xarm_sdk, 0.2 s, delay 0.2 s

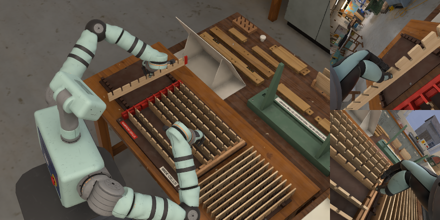R 484 -108 152, 0 0 -100, 99 17 0, 19, tips 13 24 105, 18 55 105, 3 56 105. L 501 352 124, 0 0 -100, 16 -99 0, 2, tips 13 -31 105, 18 -45 106, 4 -46 105. Base. Camera -51 -904 1585, 28 55 -78, 89 -46 0
right.set_servo_cartesian([484.5, -107.7, 152.3, -180.0, -0.2, 99.7])
right.set_gripper_position(206)
right.move_thumb(12.9, 23.5, 104.6)
right.move_index(17.7, 55.5, 105.0)
right.move_middle(3.4, 55.8, 105.0)
left.set_servo_cartesian([501.2, 352.1, 124.1, 179.9, 0.1, 9.5])
left.set_gripper_position(18)
left.move_thumb(12.6, -31.4, 104.7)
left.move_index(18.0, -44.8, 105.9)
left.move_middle(4.0, -46.4, 105.3)
base.move(0.0, 0.0, 0.0)

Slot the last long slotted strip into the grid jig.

right.set_servo_cartesian([483.7, -107.7, 151.7, -180.0, -0.2, 99.7])
right.set_gripper_position(203)
right.move_thumb(12.2, 24.0, 104.6)
left.set_servo_cartesian([503.2, 336.6, 125.9, 179.9, 0.2, 14.5])
left.set_gripper_position(1)
left.move_thumb(14.3, -42.5, 101.1)
left.move_index(17.0, -36.2, 102.6)
left.move_middle(3.4, -43.2, 103.7)
base.move(0.1, -0.1, 0.0)
